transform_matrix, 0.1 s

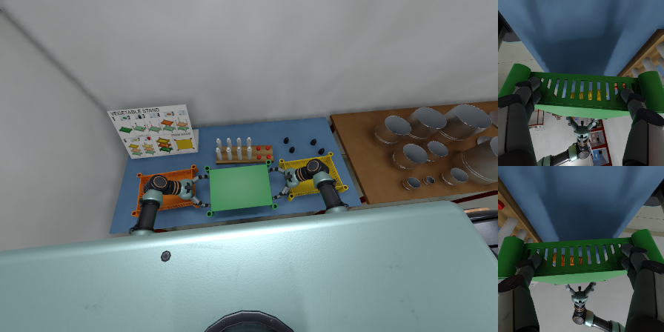R 394 -156 155, 9 67 -74, -98 -6 -17, 122, tips 0 -70 145, 12 67 147, -12 70 146. L 391 168 156, 10 -66 -74, 98 -5 17, 122, tips 0 70 145, 12 -68 147, -12 -70 146. Base. Camera 114 -7 933, 45 -5 -89, -11 -99 0
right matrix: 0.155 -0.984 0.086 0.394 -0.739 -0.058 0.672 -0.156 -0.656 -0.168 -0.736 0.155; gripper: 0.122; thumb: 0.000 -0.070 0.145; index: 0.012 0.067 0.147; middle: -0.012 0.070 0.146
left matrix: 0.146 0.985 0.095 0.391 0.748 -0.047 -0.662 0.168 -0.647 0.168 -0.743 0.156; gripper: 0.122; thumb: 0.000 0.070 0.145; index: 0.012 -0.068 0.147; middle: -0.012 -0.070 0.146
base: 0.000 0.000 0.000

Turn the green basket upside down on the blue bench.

right matrix: 0.071 -0.997 -0.016 0.411 -0.791 -0.066 0.609 -0.143 -0.608 -0.030 -0.793 0.121; gripper: 0.105; thumb: 0.000 -0.064 0.147; middle: -0.012 0.058 0.150
left matrix: 0.059 0.998 -0.014 0.410 0.806 -0.056 -0.589 0.165 -0.589 0.023 -0.808 0.121; gripper: 0.106; thumb: 0.000 0.063 0.147; middle: -0.012 -0.058 0.149
